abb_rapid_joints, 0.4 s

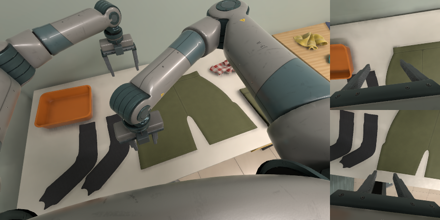R joints 87 5 -101 135 -100 85 -60, 313 28 997, 1 0 -100, 18 -98 0, 60. L joints 80 19 -83 74 80 -91 65, 705 89 996, 0 0 -100, 17 -98 0, 111. Torso joints 809. Base. Head -10 58. Camera 124 -10 1519, 52 -9 -85, -17 -99 0
T_ROB_R: MoveAbsJ [87.2,5.4,-100.8,135.0,-100.3,84.6,-59.8], vmax, fine, tool0;
T_ROB_R: g_MoveTo 60.0;
T_ROB_L: MoveAbsJ [80.3,18.7,-83.2,74.4,80.1,-90.9,65.0], vmax, fine, tool0;
T_ROB_L: g_MoveTo 111.2;
Set_torso [808.7];
Set_base [0.0,0.0,0.0];
Set_head [-9.9,58.1];

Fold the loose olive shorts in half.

T_ROB_R: MoveAbsJ [83.2,4.4,-104.9,133.7,-106.0,84.1,-58.6], vmax, fine, tool0;
T_ROB_R: g_MoveTo 56.0;
T_ROB_L: MoveAbsJ [77.8,10.6,-84.0,65.1,77.6,-88.1,63.4], vmax, fine, tool0;
T_ROB_L: g_MoveTo 87.2;
